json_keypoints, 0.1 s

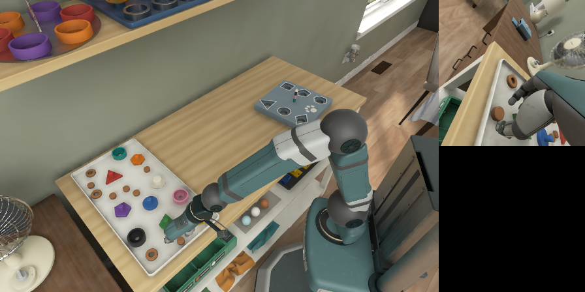R 547 155 37, 14 -20 -97, 81 58 0, 21, tips 15 22 124, 15 73 125, 6 44 75. Base. Camera 315 545 898, 17 -67 -72, -97 -22 -2
{"arm": {"points": [530.5, 178.9, 153.0, 530.7, 142.8, 36.7, 564.2, 166.8, 36.7], "thumb": [15.3, 22.0, 124.4], "index": [15.5, 72.9, 125.0], "middle": [6.1, 43.6, 74.7]}, "base": [0.0, 0.0, 0.000]}

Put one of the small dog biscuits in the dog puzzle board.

{"arm": {"points": [530.9, 178.3, 135.1, 531.9, 144.1, 18.5, 563.0, 166.0, 18.6], "thumb": [15.3, 25.0, 123.4], "index": [15.5, 70.8, 125.0], "middle": [6.1, 43.6, 73.7]}, "base": [0.3, 0.0, 0.000]}
